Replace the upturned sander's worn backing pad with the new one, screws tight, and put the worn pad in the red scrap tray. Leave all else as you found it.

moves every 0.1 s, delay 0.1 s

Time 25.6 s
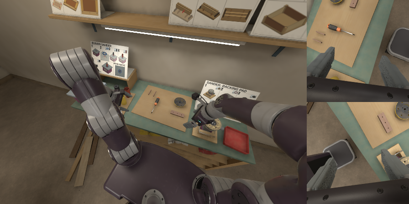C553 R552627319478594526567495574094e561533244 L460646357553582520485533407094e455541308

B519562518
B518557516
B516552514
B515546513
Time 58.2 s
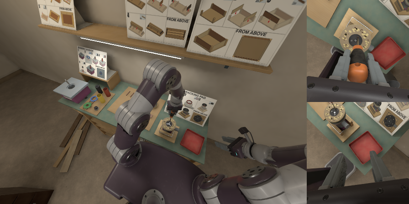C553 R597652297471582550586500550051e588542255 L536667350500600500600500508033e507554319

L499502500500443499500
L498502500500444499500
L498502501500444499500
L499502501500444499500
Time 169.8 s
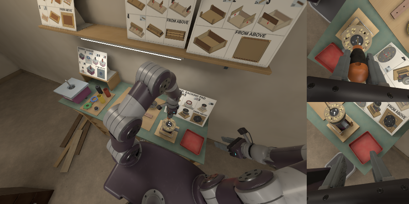C553 R597653297471582550586500550051e587544255 L530666346500600500496500600033e501553314

L499499499501557500500
L499499499501557500500
L499499499500557500500
L499499498500557501500
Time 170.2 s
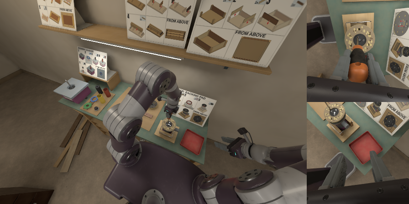C553 R597653297471582550586500550051e587544255 L530666346500600500571500570033e501553314

L499499498501558500500
L499499499501557500500
L499500499500555500500
L499503499500543500500
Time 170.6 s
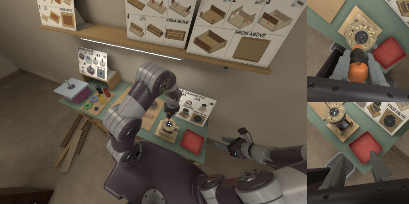C553 R597653297471582550586500550051e587544255 L530666346500600500600500495033e501553314

L499505499500524500500
L499504499500490500500
L499501499500460499500
L498500499500445499500
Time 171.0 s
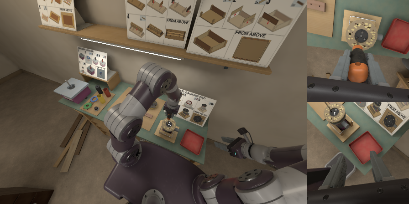C553 R597653297471582550586500550051e587544255 L531667346500600500593500464033e502554314

L498500500500443499500
L499500500499443499500
L499500500499443499500
L499500500499443499500
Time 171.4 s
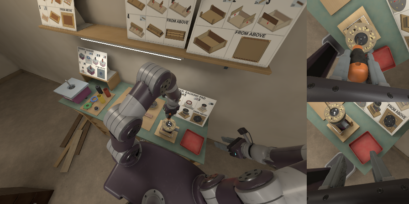C553 R597653297471582550586500550051e587544255 L530667346500600500591500542033e502554315

L498500499499443499500
L498500499499442499500
L499500499499442500500
L499500499499443500500
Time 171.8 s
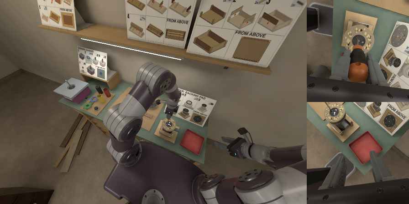C553 R597653297471582550586500550051e587544255 L530667346500600501530499595033e502554315

L498500499499444499500
L498500499499443499500
L498500499499443499500
L499500498500442499500
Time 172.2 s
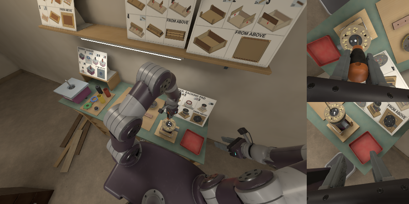C553 R597653297471582550586500550051e587544255 L530667346500600500450500586033e502554315

L499500498500442499500
L499500499499443499500
L499500499499443499500
L499500499499443499500
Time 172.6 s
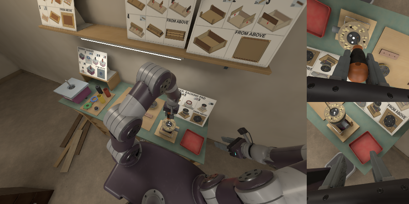C553 R597653297471582550586500550051e587544255 L530667346500600500402500520033e502554315

L499500498500443499500
L499500498500442499500
L499500498500442499500
L499500499499443499500
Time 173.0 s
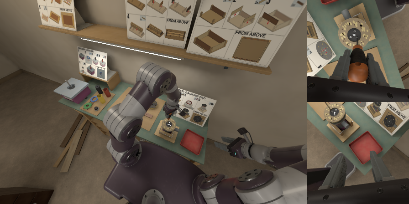C553 R597653297471582550586500550051e587544255 L530667346500600501419500441033e502554314

L499500499499443499500
L499500499499443499500
L500500499500443499500
L500500499500443500500
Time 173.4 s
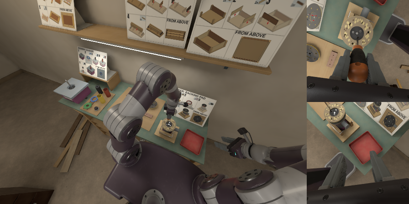C553 R597653297471582550586500550051e587544255 L530667346500600500489500401033e502554314

L500500499500446500500
L499500499500466499500
L499500499500487499500
hold
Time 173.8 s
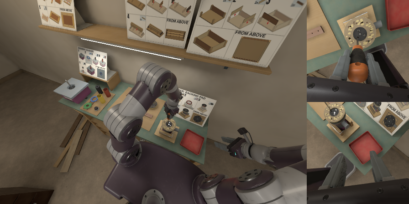C553 R597653297471582550586500550051e587544255 L530667346500600500556500417033e502554314

hold
L499498500500501500500
L499495499500502500500
L499489499500505500500
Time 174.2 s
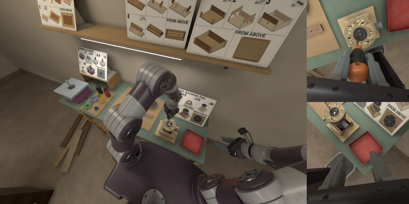C553 R597653297471582550586500550051e587544255 L530667346500600500557500418033e502554314

R499499499500500500492 L498485499500507500500
R498500500 L498483499500507500500
R496501504500498500500 L498484500500506500500
R493505514501494499500 L493488503
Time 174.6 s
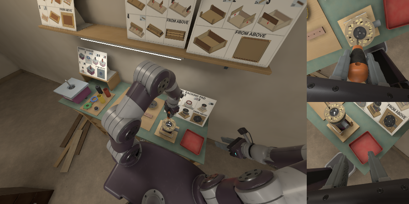C553 R597653297471582550586500550043e587544255 L530662346500600500550500413033e500551312

R488510525502491499500 L484491506500498500500
R479516537502487499500 L469494512500490500500
R470521544502484499500 L455496515500484500500
R462524546502483499500 L443497515500480500500
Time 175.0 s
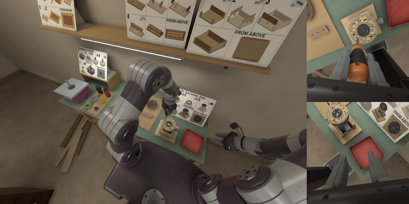C553 R592658307465581547579499561043e589548264 L524658349500600500553500415033e495548312

R456525543502482499500 L435496512500477501500
R452525537503483499500 L432496506500476501500
R448526532503484499500 L431496500500475501500
R446527526502484499500 L432496492500474501500
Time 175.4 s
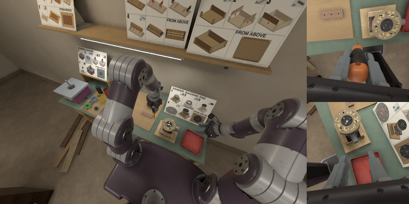C553 R575669325455581538561497579043e586557281 L499657353501600500577499436033e483545310

R444528521502484499500 L434496486500473502500
R442528515502484499500 L437497480499473502500
R442528510502485499500 L441498475499473502500
R446527504501487499500 L451498474499476501500
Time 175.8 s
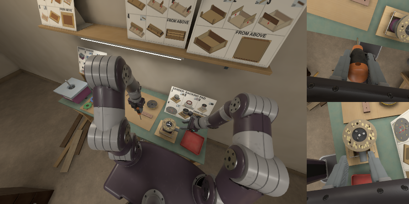C553 R552681335449581528541494591043e575568297 L472656349502600501595499469033e471543305

R452525500501488500500 L462498475500480501500
R466520498501491500500 L477498482499487502500
R479515497501495500500 L489499489499493502500e497497499
R491510498501498500500 L497499495e498498502
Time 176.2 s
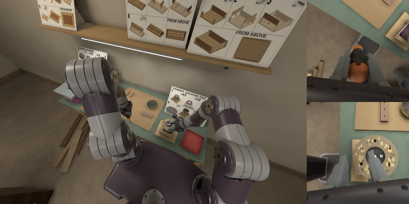C553 R532692336446582519524494597043e563578304 L457655340501600501600499497033e467541300

R498508499 Le499499501
R500505498
R501502498
hold
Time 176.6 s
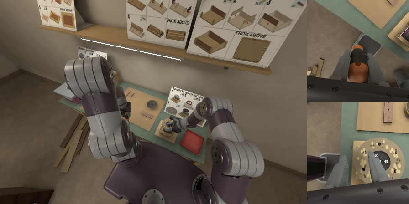C553 R529696336446582518523493597043e561582306 L455656339500600500600500499033e466541300

hold
hold
hold
hold
hold
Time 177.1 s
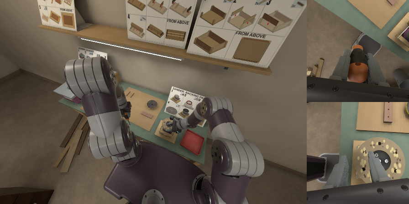C553 R529696336446582519523493597043e561582306 L455656339500600500600500499033e466541300

R501499498 L502498498
hold
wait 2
R501501499
R501502500
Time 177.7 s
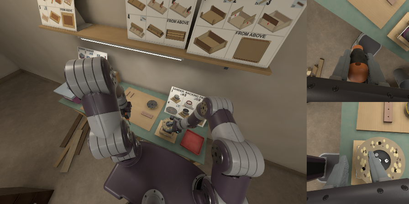C553 R530696336446582519523493597043e561582306 L456656339500600500600500499033e466541300

R501504501
R501505501
R501507501
R501507502500500500497
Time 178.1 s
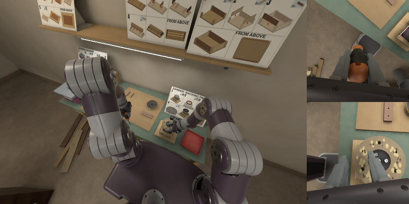C553 R530698337446582519523493597043e561584307 L456656339500600500600500499033e466541300

R501505501
R501504500
R501504499
R500505499 L500499498
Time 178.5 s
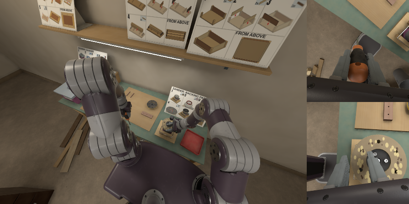C553 R530701338446582518523493597040e561587308 L456656339500600500600500499033e466541300

R500505498
R500505498
R501503499
R501501499
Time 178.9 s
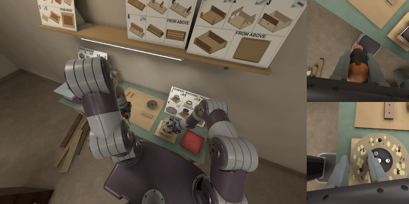C553 R530703338446582518523493597040e561589308 L456656339500600500600500499033e466541300

hold
hold
hold
R500500499500500500497
hold
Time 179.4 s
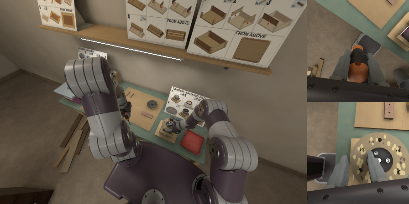C553 R530704338446582519523493597040e562590309 L456656339500600500600500499033e466541300

R500500499500500500497
R500500498500500500497
R500500498500500500497
R500500498500500500497
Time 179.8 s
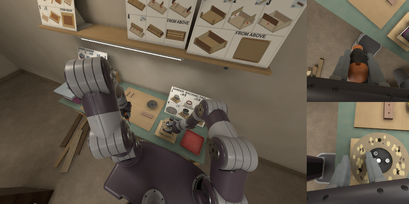C553 R530704338446582519523493597033e561589308 L456656339500600500600500499033e466541300

hold
R500500498500500500497
R500500498500500500497
R500500498500500500497
R500500498500500500497
R500500498499500500497
R500498498
R500497498
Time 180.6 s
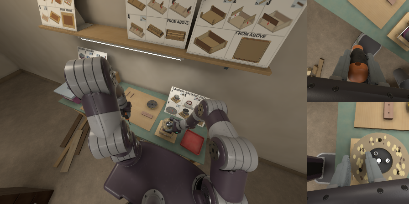C553 R530704338446582519523493597033e561589308 L456656339500600500600500499033e466541300

R500494499
R501492499501500500497
R501489499
R501488498
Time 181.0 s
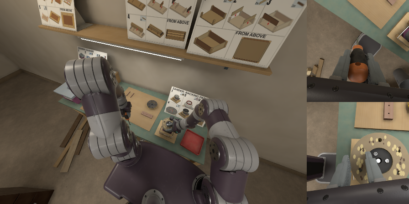C553 R530702338446582519523493597032e561588308 L456656339500600500600500499033e466541299

R500487499
R500487499
R500489499
R500492498
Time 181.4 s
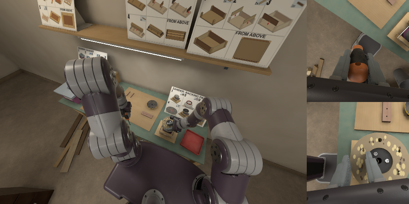C553 R530697338446582519523493597032e561583306 L456656339500600500600500499033e466541300

R500495499
R501497499500500501497
R501499498
R501499498500500500497
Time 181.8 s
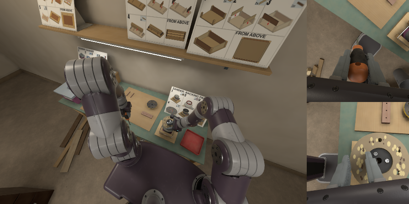C553 R530695338446582519523493597032e561581306 L456656339500600500600500499033e466541300

hold
R500499499
hold
hold
hold
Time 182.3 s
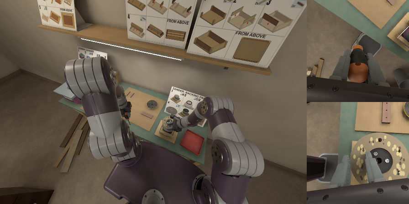C553 R530695338446582519523493597032e561581306 L456656339500600500600500499033e466541300

R504499497500501500500
R510499495500503500500
R519499491501507500500
R527499488501511500500
R536499485500514500497
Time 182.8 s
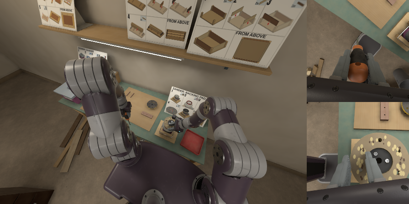C553 R534695336447582521528493596032e564581304 L456656339500600500600500499033e466541300

R543499483500517500500
R547499482500518500500
R548499480500519500500
R549499480500519500500
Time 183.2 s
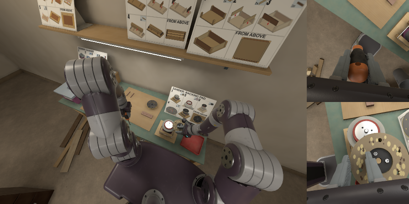C553 R551695330453581533549493587032e576580298 L456656339500600500600500499033e466541300

R549500480500519499500e533498481 Le500500499
R545502482500518499500
R540506485499516499500
R531514488499512500500
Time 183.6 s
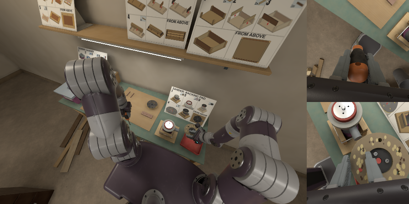C553 R571695323463581545570493571032e589579290 L456656339500600500600500499033e466541300

R522522491500509500500
R513532494500505499500
R506540497500503499500
R502545499
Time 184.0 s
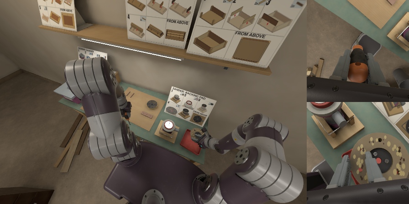C553 R581704319469581549579493561032e597588287 L456656339500600500600500499033e466541300

R500545499
R500540499
R500531499
R500522498
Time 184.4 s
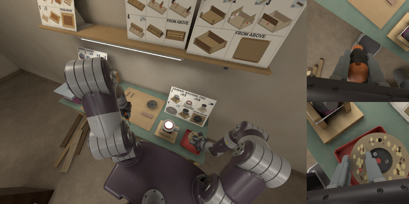C553 R582723319470581549580494560032e600606289 L456656339500600500600500499033e466541300

R499513498
R499505499
hold
hold
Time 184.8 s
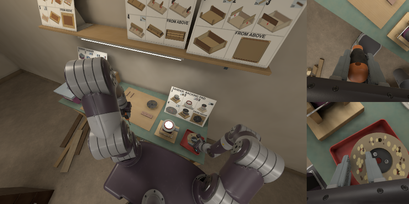C553 R582729319470582550580493560032e600613289 L456656339500600500600500499033e466541300

R500499499
R500500499
R500501499
R500503499
R500506499
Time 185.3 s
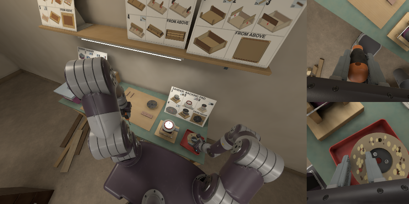C553 R582730319470582549580493560032e600613289 L456656339500600500600500499033e466541300

R500509499
R500510499
R500510499
R500509499
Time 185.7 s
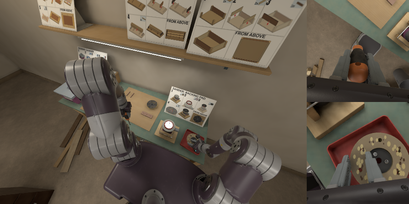C553 R582734319470582549580493560032e600617289 L456656339500600500600500499033e466541300

R500507499
R499507499
R500506499
R500507499
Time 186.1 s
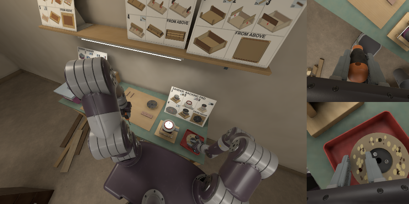C553 R582737319470582549580493560032e600621289 L456656339500600500600500499033e466541300

R500507499
R500505499
R500502499
hold
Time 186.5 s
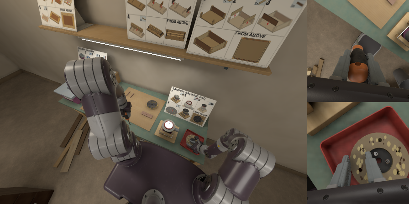C553 R582741319470582549580493560032e600624289 L456656339500600500600500499033e466541300

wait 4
R499499499
hold
hold
hold
R500500499500500500514
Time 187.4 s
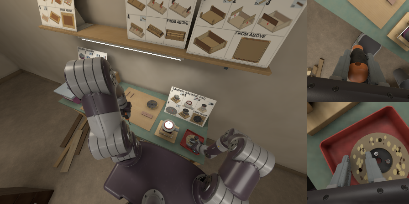C553 R582741319470582549580493560032e599624289 L456656339500600500600500499033e466541300

R500500499500500500506
R500499499500500500497
R499499499500500500497
R499496499
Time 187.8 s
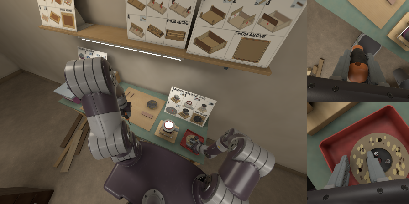C553 R582741319470582549580493560040e599625289 L456656339500600500600500499033e466541300

R500491499
R500481499
R499470499
R499459500500500500504
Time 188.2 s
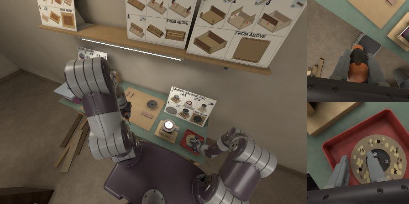C553 R582737319470582549580493560038e599621289 L456656339500600500600500499033e466541300

R499450500
R497447503500499500500
R494449510
R489455519499499500500
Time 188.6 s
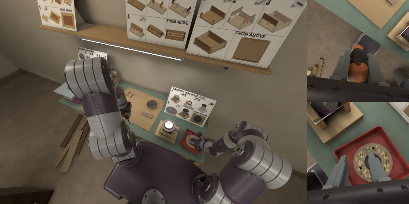C553 R582718319471582549580493559042e598601289 L456656339500600500600500499033e466541300

R482460528499499499500
R473465535
R465468538500499499500
R459469535
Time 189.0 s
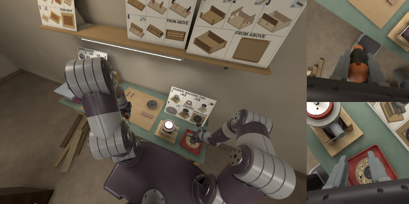C553 R574701330472583548580492560042e586584293 L456656339500600500600500499033e466541300

R456469531501499501500
R456470525
R459473519501500502500
R467480512501500502500
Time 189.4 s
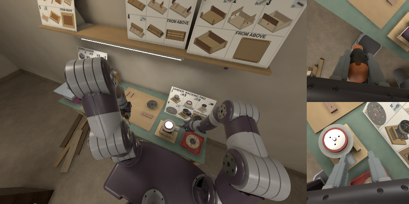C553 R557688344472583548579492561042e570574295 L456656339500600500600500499033e466541300

R478487507
R488492503
R496496500501500501500
hold
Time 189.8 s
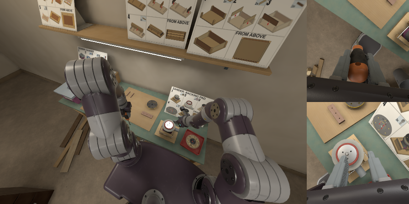C553 R546682348471582549579492560042e562570295 L456656339500600500600500499033e466541300

hold
R500499499
B500502500
B500510501
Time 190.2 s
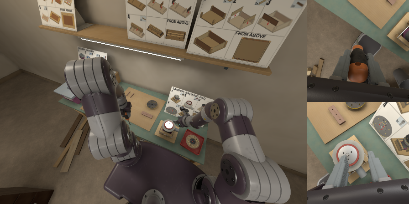C553 R546682348470582549579493560042e562570294 L456656339500600500600500499033e466541300

B500521501
B500532502
B500542503
B500550504
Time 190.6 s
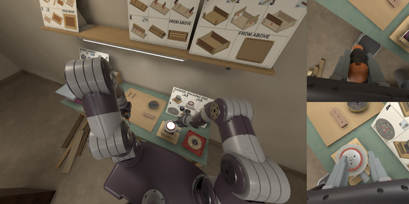C553 R545682348470581549579493560042e559570296 L455655339499600500600501499033e463541301

B499557504
B499561504
B499565504
B500565504
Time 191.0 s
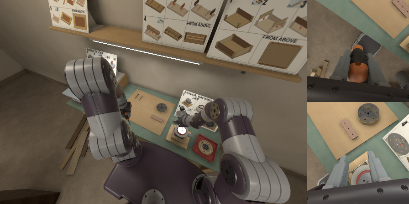C553 R546682348470582549579493560042e562570294 L456656339500600500600500499033e466541300

B500564504
B500560504
B499556504
B499548503
